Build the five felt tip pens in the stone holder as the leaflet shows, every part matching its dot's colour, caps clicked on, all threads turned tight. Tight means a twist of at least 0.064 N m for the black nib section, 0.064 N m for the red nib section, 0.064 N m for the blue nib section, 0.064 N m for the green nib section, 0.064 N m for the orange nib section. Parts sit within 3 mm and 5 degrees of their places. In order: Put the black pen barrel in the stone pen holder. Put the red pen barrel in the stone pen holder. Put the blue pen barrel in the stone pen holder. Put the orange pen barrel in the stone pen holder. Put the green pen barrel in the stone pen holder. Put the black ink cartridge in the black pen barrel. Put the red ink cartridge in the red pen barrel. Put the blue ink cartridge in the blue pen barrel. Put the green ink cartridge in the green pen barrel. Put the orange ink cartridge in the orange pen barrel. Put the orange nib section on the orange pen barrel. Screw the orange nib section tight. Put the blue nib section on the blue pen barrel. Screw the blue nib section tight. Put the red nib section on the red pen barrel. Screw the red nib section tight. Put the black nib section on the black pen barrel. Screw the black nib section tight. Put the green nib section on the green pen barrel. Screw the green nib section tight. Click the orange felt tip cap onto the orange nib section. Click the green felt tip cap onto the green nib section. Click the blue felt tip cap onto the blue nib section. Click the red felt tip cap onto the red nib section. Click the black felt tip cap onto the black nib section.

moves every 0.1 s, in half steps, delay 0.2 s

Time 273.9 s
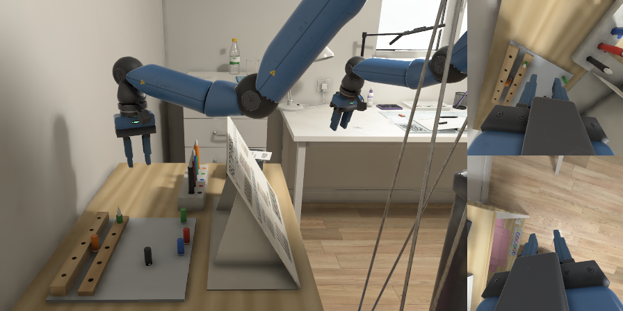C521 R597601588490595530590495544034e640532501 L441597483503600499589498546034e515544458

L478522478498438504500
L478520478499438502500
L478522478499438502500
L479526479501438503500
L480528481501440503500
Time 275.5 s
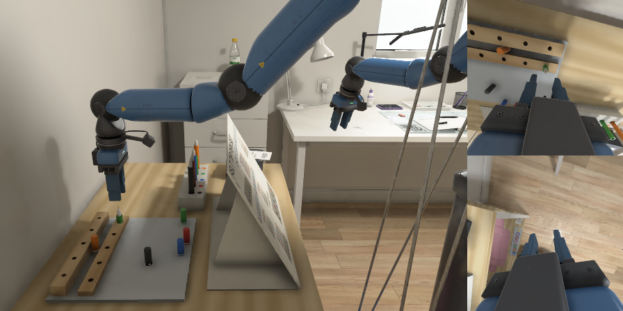C521 R597601588490595530590495544034e640532501 L430612472500600500498500600034e507539455

R500520500e501526498 L500520500e502526501
R501518498e501524498 L501518498e503524499
R500506500 L500506500
hold
hold
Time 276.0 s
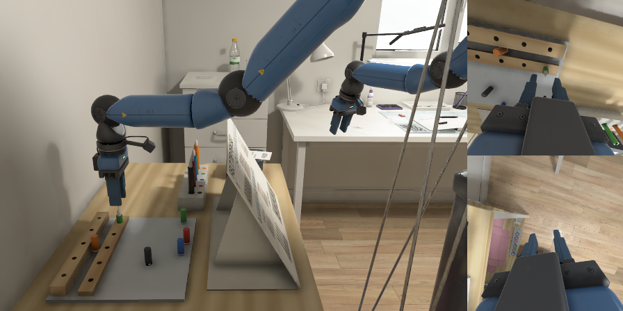C521 R597604588490595530590495544034e640536500 L430616472500600500498500600034e507543455

hold
hold
L499518502
L497534501
L500542500
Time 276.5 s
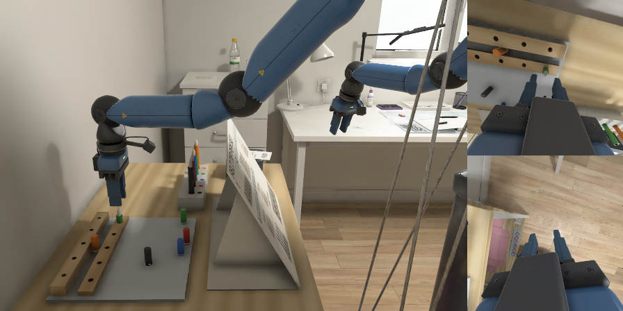C521 R597604588490595530590495544034e640536501 L430616472500600500498500600034e506543455

L500544500
L500540500
L500532500499500502466
L500516500
L500504500
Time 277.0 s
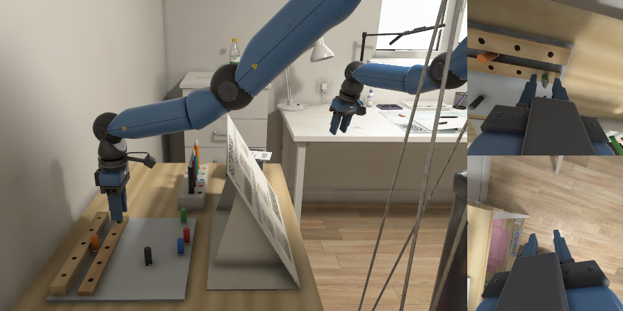C521 R597604588490595530590495544034e640536501 L430628473500600500498500600034e501538456

hold
hold
hold
L501496498
L500482500
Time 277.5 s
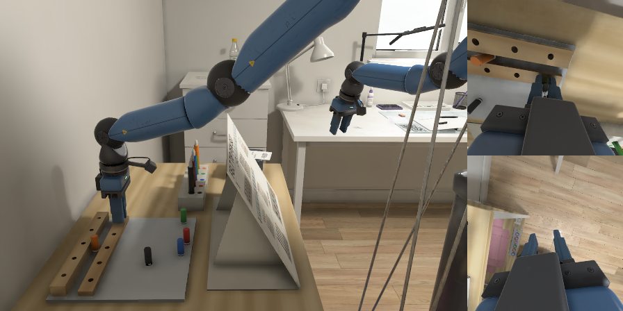C521 R597605588490595530590495544034e640536501 L430629473499600500498500600015e501538457

L501466503501498498500
L505460516499486497500
L511460532497470496500
L515464550498456495500
L520468564498444495500
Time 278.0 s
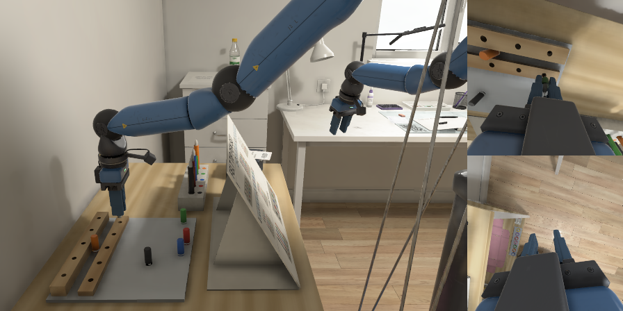C521 R597604588490595530590495544034e640536501 L430623474500600500494500600015e504540457

L523472570498440495500
L526474573498438495500
L529474575497436496500
L531474576498438499500
L536476576498438499500
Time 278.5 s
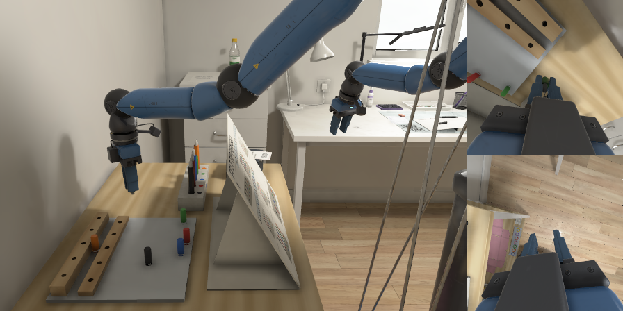C521 R597605588490595530590495543034e640536501 L436614494506600499440504580015e507540466

L540478576497438501500
L546480574499438502500
L548480573499436502500
L552480571499436502500
L559480570496438503500
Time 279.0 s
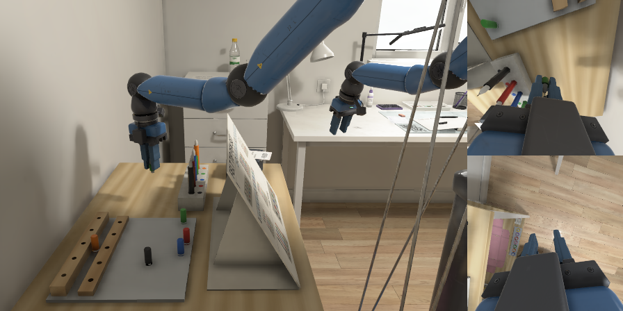C521 R597605588490595530590495543034e640536501 L446608513505600500408505538015e512542472

L564480568496438503500
L568482565498438504500
L566488555498444504500
L560494546498454504500
L542506532501468503500
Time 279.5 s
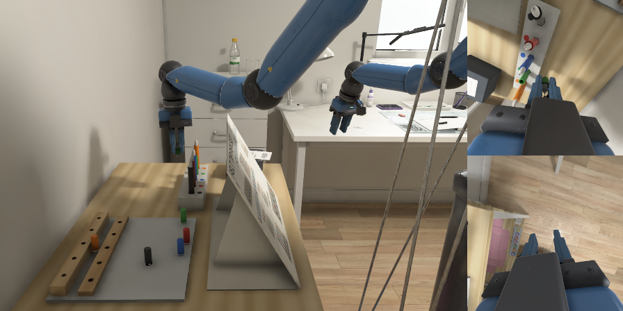C521 R597605588490595530590495543034e640536501 L463603532502600500402502479015e522545479

L525514517502480501500
L510508507
L502502501500498500500
L500500500
hold
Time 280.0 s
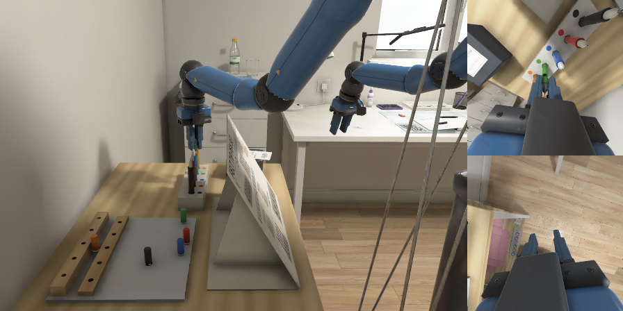C521 R597604588490595530590495544034e640536501 L473604540500600500412500453015e528547481

L500500500
L500506500
L498512499
L498514499
L500512500
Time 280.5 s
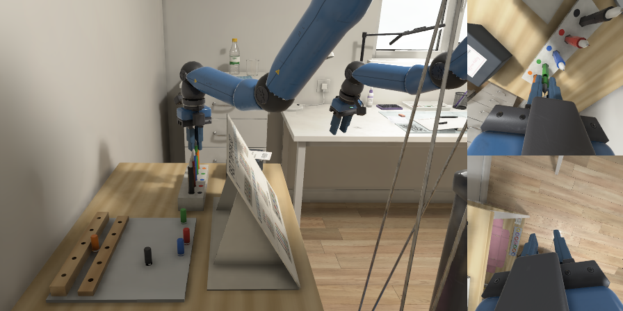C521 R597605588490595530590495544034e640536501 L473606540500600500412500453015e528547481

L500510500
L501510498
L500506500
hold
hold
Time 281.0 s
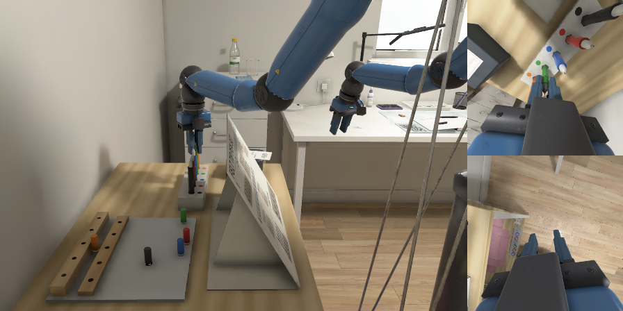C521 R597604588490595530590495544034e640536501 L473608540500600500412500453015e527547481

hold
L499502502
hold
hold
hold
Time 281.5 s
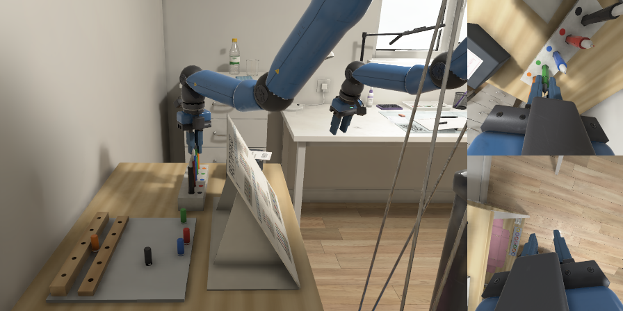C521 R597604588490595530590495544034e640536501 L473608540500600500412500453015e527547482

L500500500500500500500
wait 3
L501504498502546501500
L501506498502590501500
L501506498500606500500
L500506500500608500500
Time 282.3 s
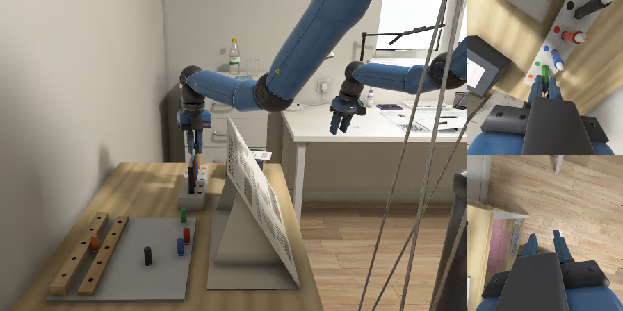C521 R597604588490595530590495544034e640536501 L473608540499600500403500476015e527547481

L500506500498608499500
L498506499498608499500
L498506499500608500500
L500506500500608500500
L500506500500608500500
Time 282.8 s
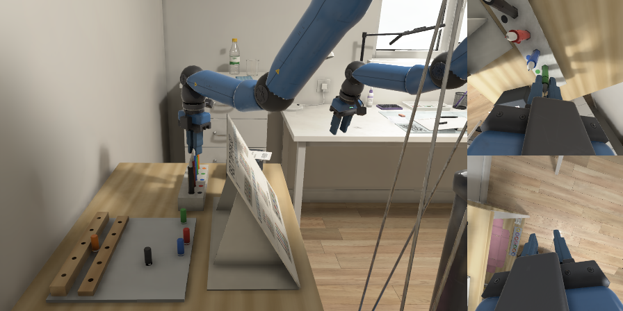C521 R597604588490595530590495544034e640536501 L473608540499600500436500577015e527547481

L500506500500608500500
L500506500500608500500
L500506500500608500500
L500506500498608499500
L500506500498608499500
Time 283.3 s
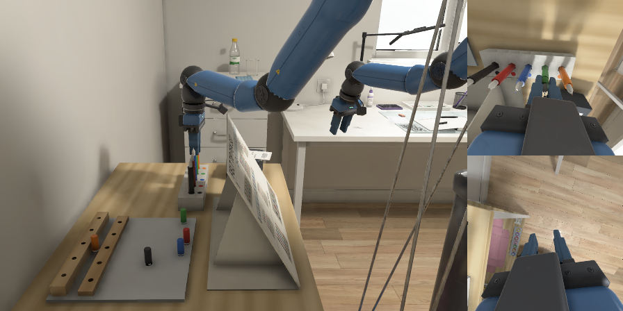C521 R597604588490595530590495544034e640536501 L473608540499600500533500595015e528547481

L500506500501610498500
L500506500501608498500
L500506500500608500500
L500506500500608500500
L500506500500608500500
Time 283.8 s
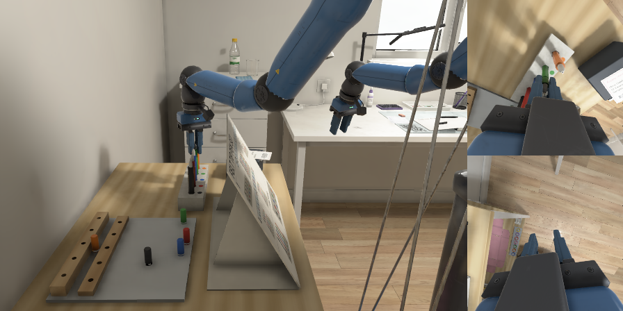C521 R597604588490595530590495544034e640536501 L473608540500600500598500521015e527547481

L500506500500608500500
L500506500500608500500
L500506500500610500500
L500506500500610500500
L500506500500608500500
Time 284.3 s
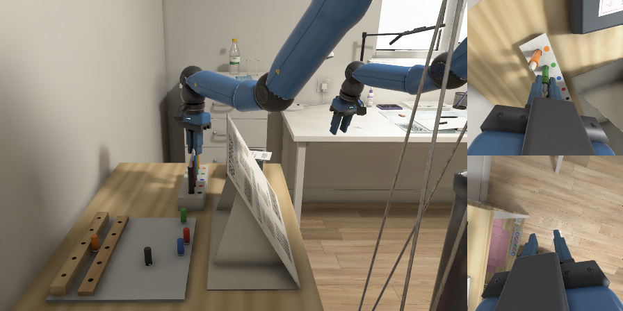C521 R597604588490595530590495544034e640536501 L473608540500600500568500427015e527547481

L500506500500608500500
L500506500500608500500
L500506500500608500500
L500506500500600500510
L500506500500564500508
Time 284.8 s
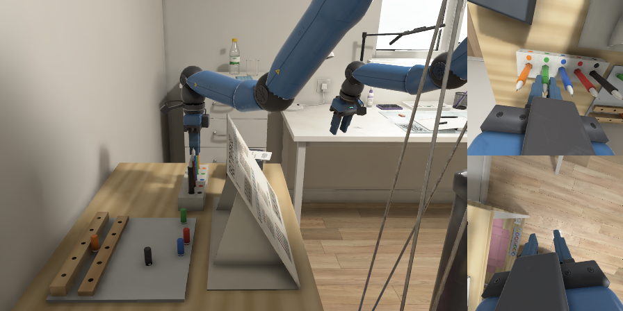C521 R597604588490595530590495544034e640536501 L473608540500600500483500401015e527547481

hold
L500506500500504500500
hold
hold
L501500498500492500500
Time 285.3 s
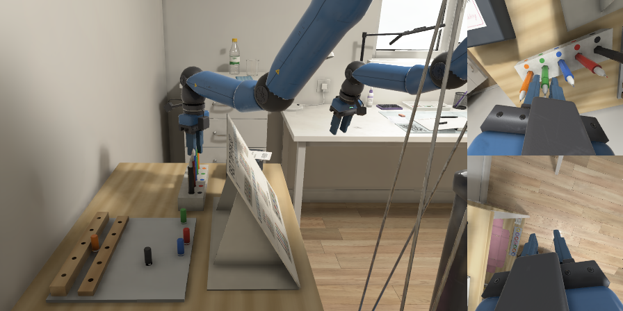C521 R597604588490595530590495544034e640536501 L473609540500600500447500415023e528547481

L501496498500452500500
L501492498500410500500
L500494500500392500500
L500498500500388500500
L500500500500388500500
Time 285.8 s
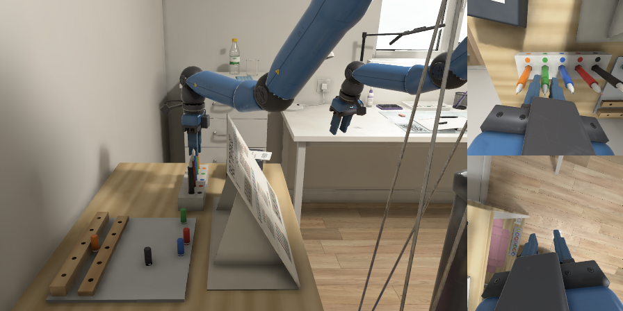C521 R597604588490595530590495544034e640536501 L473608540500600500502500400023e527547481

L500500500500388500500
L500500500500388500500
L500498500499388502500
L500498500499388502500
L500500500500388500500
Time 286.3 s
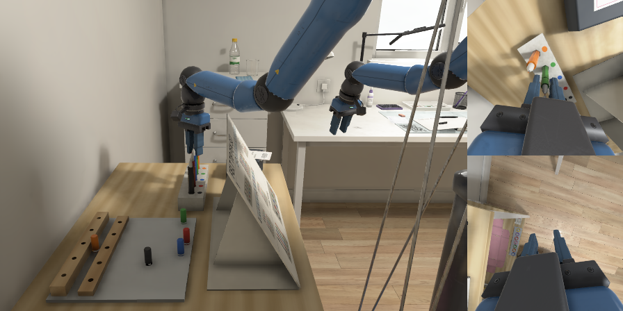C521 R597604588490595530590495544034e640536501 L473608540500600500589500454023e527547481

L501500498500388500500
L501498498500388500500
L500500500502386501500
L500500500502388501500
L501500498500388500500
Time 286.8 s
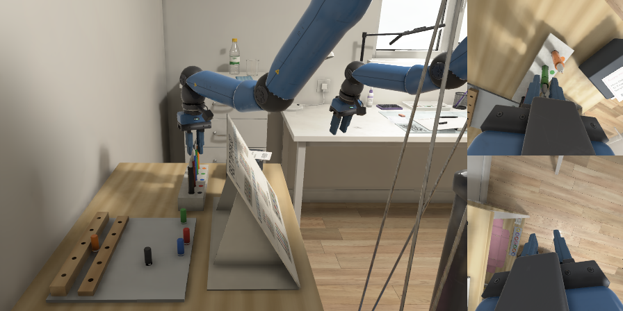C521 R597605588490595530590495544034e640536501 L473608540500600500588500547023e528547481

L500498500500388500500
L500498500500388500500
L500500500500388500500
L500500500500388500500
L500498500500386500500
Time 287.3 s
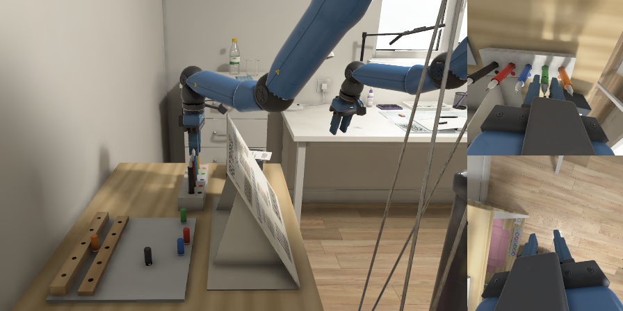C521 R597604588490595530590495544034e640536501 L473608540500600500490500599023e528547481

L501498498500388500500
L501500498502394501484
L500500500502424501500
L500500500500458500500
hold
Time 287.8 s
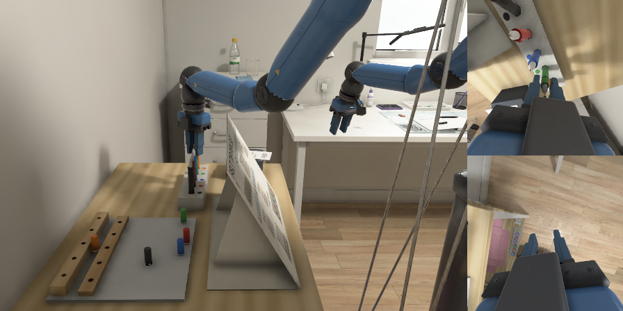C521 R597604588490595530590495544034e640536501 L473608540500600500413500548023e528547481

L500500500500496500500
hold
hold
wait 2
L500500500500548500500
L500500500500598500500
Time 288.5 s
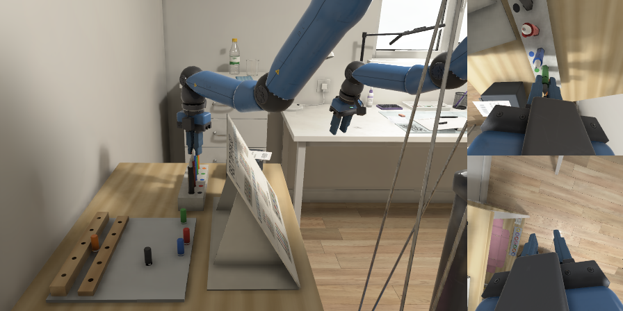C521 R597604588490595530590495544034e640536501 L473608540500600500409500542015e527547481

L500500500500614500500
L500500500500614500500
L500500500500614500500
L500500500500616500500
L500500500500616500500
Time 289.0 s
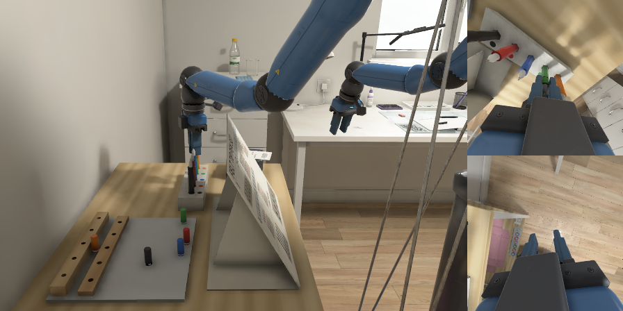C521 R597604588490595530590495544034e640536501 L473608540500600500467500594015e528547481

L500500500500614500500
L500500500500614500500
L500500500500614500500
L500500500500614500500
L500500500500616500500
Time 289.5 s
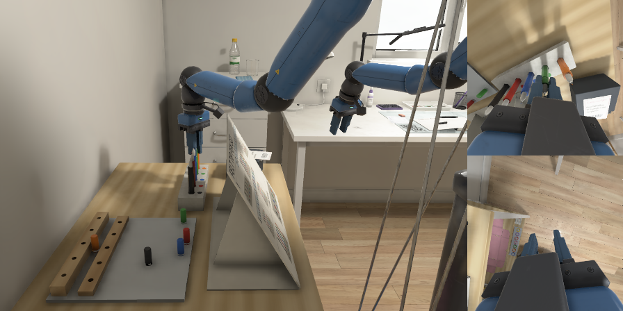C521 R597604588490595530590495544034e640536501 L473608540500600500577500564015e527547481

L500500500500616500500
L500500500500614500500
L500500500500614500500
L500500500500614500500
L500500500500616500500
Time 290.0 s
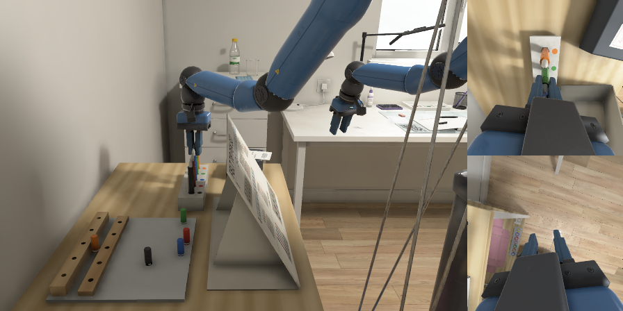C521 R597604588490595530590495544034e640536501 L473608540500600500596500471015e527547481

L500500500500616500500
L500500500500614500500
L500500500500614500500
L500500500500616500500
L500500500501606498510
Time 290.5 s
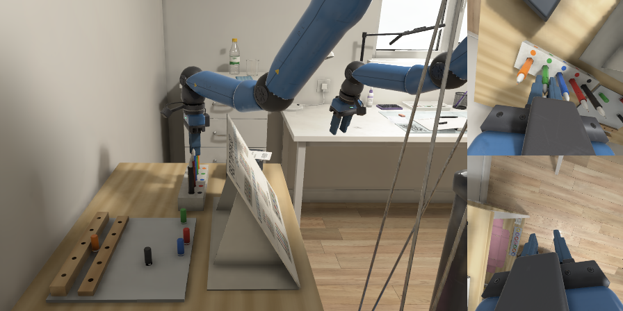C521 R597604588490595530590495544034e640536501 L473608540500600499507499400015e527547481

L500500500501566498508
hold
hold
hold
hold
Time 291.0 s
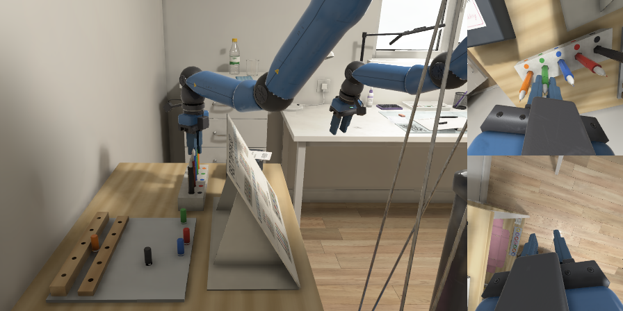C521 R597604588490595530590495544034e640536501 L473608540500600500447500415015e527547481

hold
hold
L501498498500492500500
L501498498500452500500
L500500500500410500500
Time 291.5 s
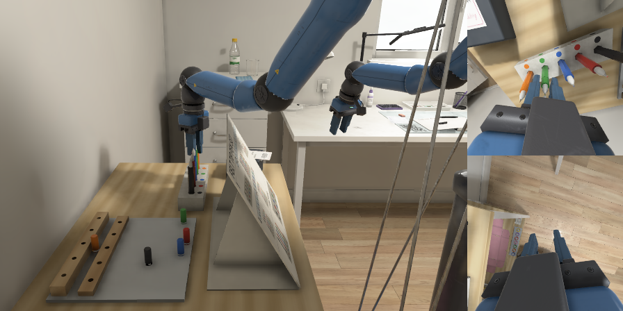C521 R597605588490595530590495544034e640536501 L473608540500600500449500414023e527547481

L500500500499392502500
L500498500499388502500
L500498500502388501500
L500500500502388501500
L501500498500388500500
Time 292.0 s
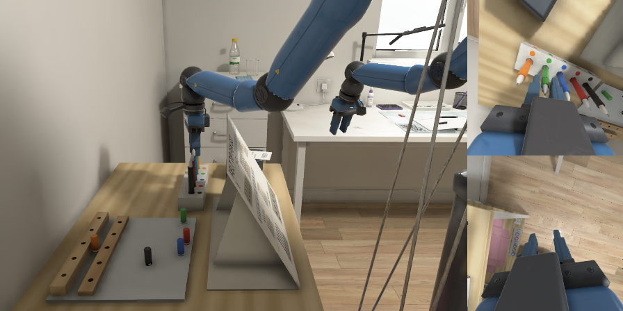C521 R597604588490595530590495544034e640536501 L473608540500600500534500406023e527547481

L501500498500388500500
L500498500500388500500
L500498500500388500500
L500500500500388500500
L500500500500388500500
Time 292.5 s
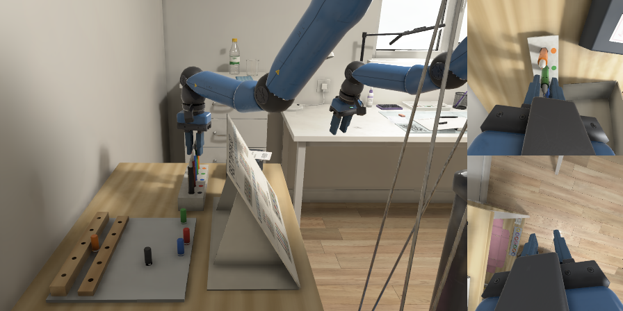C521 R597604588490595530590495544034e640536501 L473608540500600500599500485023e528547481

L500498500500388500500
L500498500500388500500
L500500500500388500500
L501500498500388500500
L501500498502386501500
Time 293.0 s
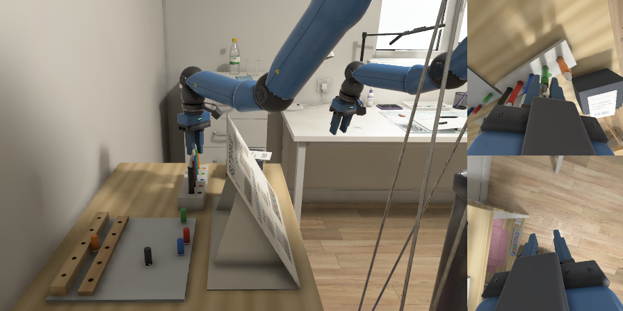C521 R597604588490595530590495544034e640536501 L473608540500600500561500580023e527547481

L500500500502388501500
L500498500500388500500
L500498500500388500500
L500500500500388500500
L500500500500394500484
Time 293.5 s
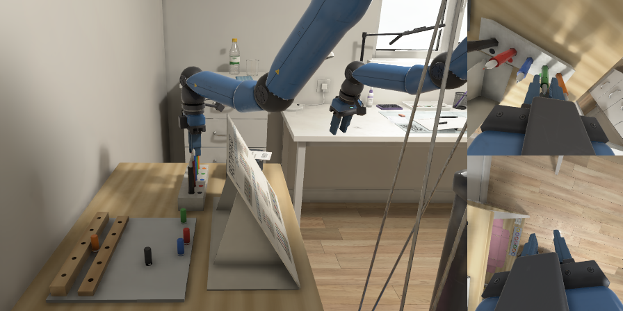C521 R597604588490595530590495544034e640536501 L473608540500600500458500591023e528547481

L500498500500424500500
L501498498500458500500
L501498498500482500500
hold
L500500500
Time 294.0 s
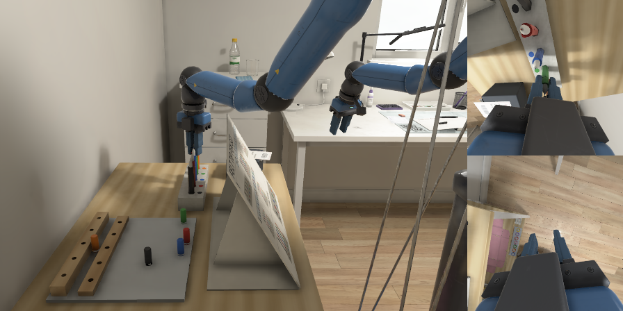C521 R597605588490595530590495544034e640536501 L473608540500600500409500542015e527547481

hold
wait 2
L500498500500550500500
L500500500500598500500
L501500498500612500500
L501500498500614500500
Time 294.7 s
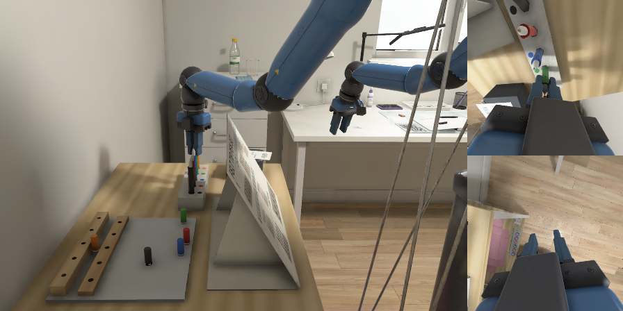C521 R597605588490595530590495544034e640536501 L473608540500600500416500555015e527547481

L500500500500616500500
L500500500500614500500
L500500500500614500500
L500500500500614500500
L500500500500614500500
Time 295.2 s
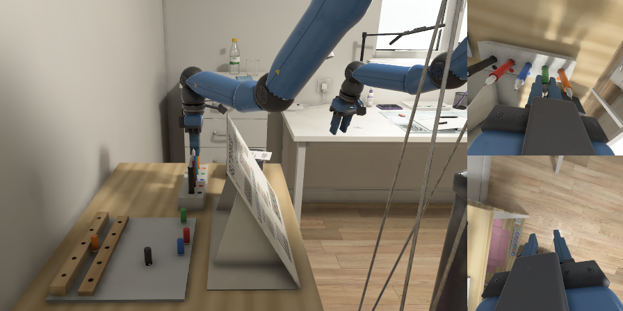C521 R597604588490595530590495544034e640536501 L473608540500600500510500599015e528547481

L500500500500616500500
L500500500500616500500
L500500500500614500500
L500500500500614500500
L500500500500614500500
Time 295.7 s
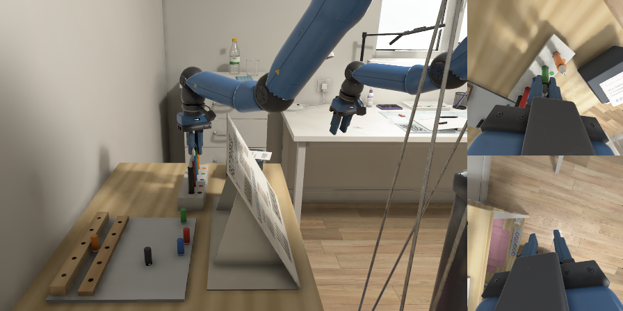C521 R597604588490595530590495544034e640536501 L473609540500600500597500525015e528547481

L500500500500614500500
L500500500500616500500
L500500500500614500500
L500500500500614500500
L500500500500614500500
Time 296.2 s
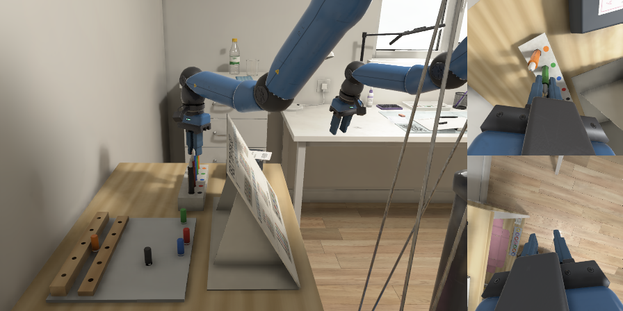C521 R597604588490595530590495544034e640536501 L473609540500600500574500433015e527547481

L500500500500616500500
L500500500500616500500
L500500500500606500510
L500500500500564500508
L500500500500522500500
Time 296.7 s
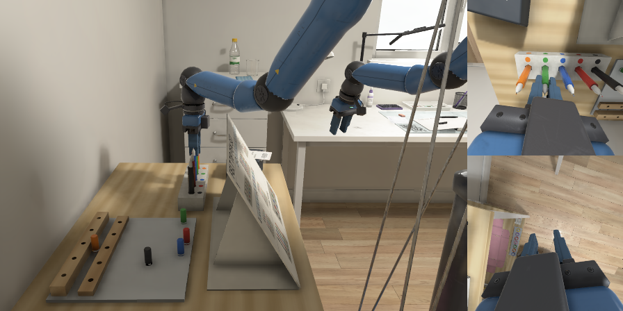C521 R597604588490595530590495544034e640536501 L473609540500600499464499407015e527547481

hold
hold
hold
L501498498502492501500
L501498498502452501500
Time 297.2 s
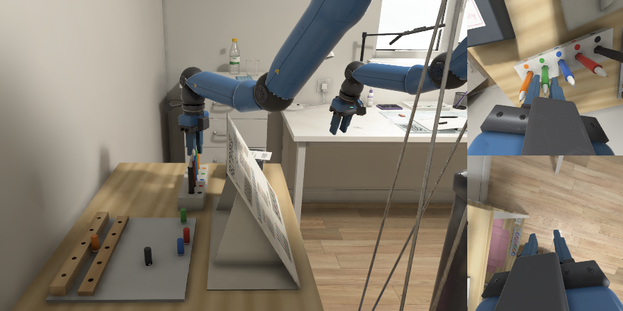C521 R597605588490595530590495544034e640536501 L473609540500600499447499415023e527547482

L500498500500410500500
L500500500500390500500
L500500500500388500500
L500500500500388500500
L500498500500386500500
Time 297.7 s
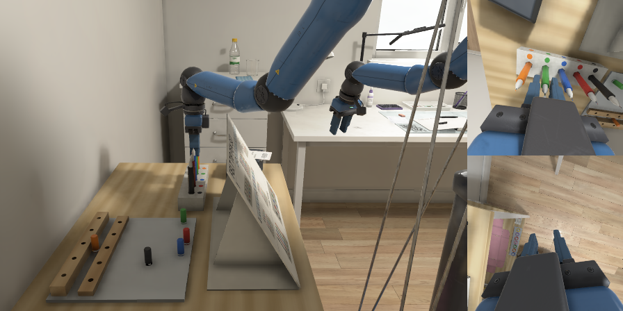C521 R597604588490595530590495544034e640536501 L473609540500600500513500401023e528547481

L501498498500386500500
L501498498500386500500
L500500500500388500500
L500500500500386500500
L500500500500386500500
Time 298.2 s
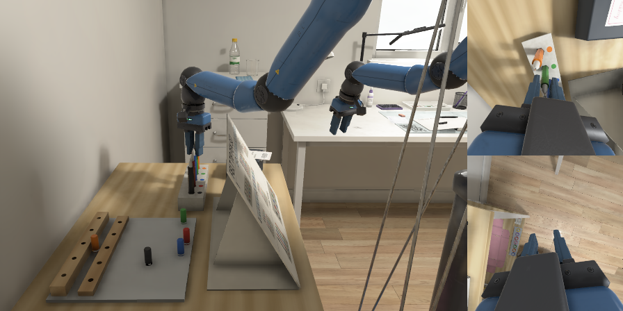C521 R597604588490595530590495544034e640536501 L473609540500600500594500465023e527547481

L500500500500386500500
L500498500500388500500
L501498498500388500500
L501500498500386500500
L500500500500386500500
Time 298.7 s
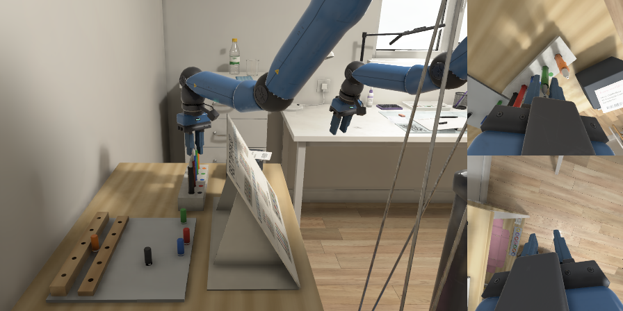C521 R597605588490595530590495544034e640536501 L473609540500600500567500574023e527547481

L500498500499388502500
L500498500499388502500
L500500500502386501500
L500500500502392501484
L501500498500424500500
